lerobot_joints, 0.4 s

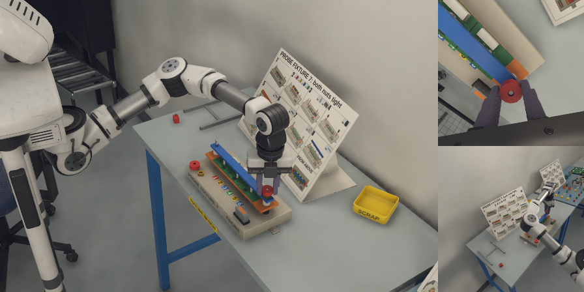R joints -13 112 87 86 68 94 -143, 703 -295 117, 0 0 -100, 93 -36 0, 30. Torso joints 536. Base. Camera 178 -1259 1097, 30 74 -61, 93 -37 0
{"j1.pos": -13.0, "j2.pos": 112.0, "j3.pos": 87.4, "j4.pos": 85.7, "j5.pos": 68.1, "j6.pos": 93.9, "j7.pos": -143.0, "grip.pos": 27, "t1.pos": 535.7, "forward.pos": 0.0, "left.pos": 0.0, "turn_left.pos": 0.0}

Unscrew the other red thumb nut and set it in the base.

{"j1.pos": -13.0, "j2.pos": 114.0, "j3.pos": 89.6, "j4.pos": 85.4, "j5.pos": 66.0, "j6.pos": 92.1, "j7.pos": -162.5, "grip.pos": 41, "t1.pos": 535.8, "forward.pos": 0.0, "left.pos": 0.0, "turn_left.pos": 0.0}
